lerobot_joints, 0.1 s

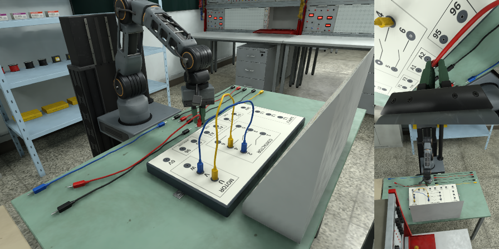R joints 6 13 107 -2 58 37, 480 -51 98, 3 -3 -100, -67 -74 0, 12. Torso joints 341. Base. Camera 906 -589 431, -59 66 -46, 76 64 -5
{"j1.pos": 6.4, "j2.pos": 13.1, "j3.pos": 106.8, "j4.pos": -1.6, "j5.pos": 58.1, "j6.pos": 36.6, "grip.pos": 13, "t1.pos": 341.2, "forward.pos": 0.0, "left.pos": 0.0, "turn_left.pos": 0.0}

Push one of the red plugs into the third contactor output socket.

{"j1.pos": 4.5, "j2.pos": 13.3, "j3.pos": 106.7, "j4.pos": -6.5, "j5.pos": 52.0, "j6.pos": 35.8, "grip.pos": 0, "t1.pos": 341.2, "forward.pos": 0.0, "left.pos": 0.0, "turn_left.pos": 0.0}
